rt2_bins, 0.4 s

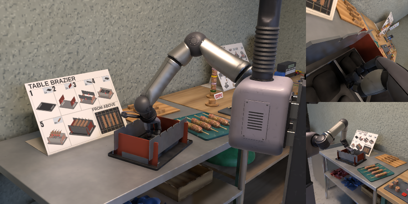R 484 -180 53, -2 -4 -100, 2 -100 4, 8, tips 12 29 104, 17 51 106, 3 49 105, -11 47 102. Base. Camera -79 1080 641, 39 -87 -30, -91 -41 2

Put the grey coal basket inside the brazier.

0 127 129 129 128 128 128 209 128 104 138 128 145 134 128 137 131 128 135 129 128 128 128
